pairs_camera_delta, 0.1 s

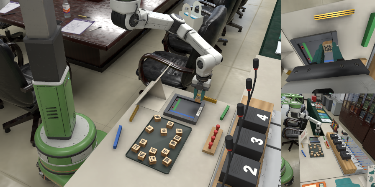R 324 20 1589, -3 79 61, 90 28 -32, 29. Base. Camera 1042, 3 -80 -61

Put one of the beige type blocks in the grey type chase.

position x=+0 y=+2 z=+1 rotation rx=+0.0 ry=+0.1 rz=+0.0 grip=-10 | base forward=+0 left=+0 turn_left=+0.0
